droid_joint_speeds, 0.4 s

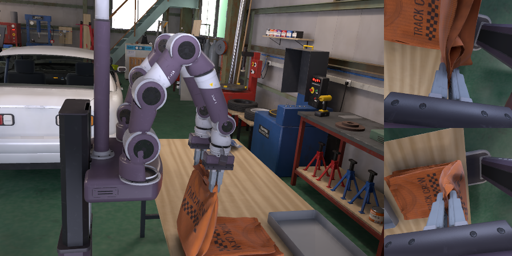R joints -3 6 17 130 0 29 -88, 313 -179 1142, -5 0 -100, -100 -1 5, 10. L joints -32 16 10 125 4 32 119, 308 24 1143, -6 0 -100, -100 0 6, 9. Torso joints 881. Base. Camera -44 -1231 1654, 23 93 -27, 97 -22 7

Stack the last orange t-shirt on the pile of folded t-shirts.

[0.02, 0.36, 0.01, -0.35, 0.01, 0.05, -0.02, 0.96, 0.15, 0.32, 0.00, -0.32, 0.04, 0.06, -0.17, 0.97, 0.000, 0.000, 0.000, 0.000]
